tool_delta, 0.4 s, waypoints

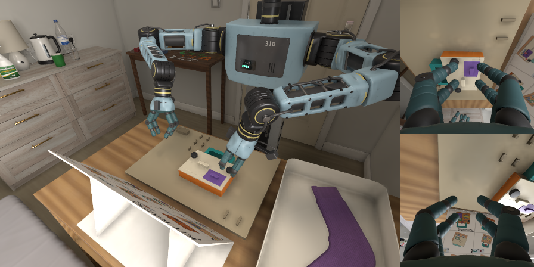R -161 440 614, -10 93 -36, 96 0 -27, 33, tips 18 -25 131, 19 25 131, -19 24 131, -19 -24 131. L 76 441 438, -23 96 14, -54 -1 -84, 32, tips 18 24 131, 19 -24 131, -19 -24 131, -19 23 131. Base. Camera 563, -3 59 81, 100 4 0

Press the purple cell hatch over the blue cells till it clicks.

R500501500500500500499t500500500i500500500m500500500r500500500 L596477473501500500502t500500500i500499499m500499500r500502500 B500500500
